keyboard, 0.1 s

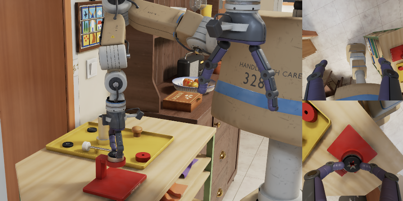R -98 525 1173, 0 100 1, 30 1 -96, 34, tips 0 -27 129, 0 23 131. L 157 198 718, 0 100 0, -72 0 69, 126, tips 0 75 146, 0 -74 147. Base. Camera 633, 1 28 96, 100 -2 0

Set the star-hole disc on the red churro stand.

R> x15
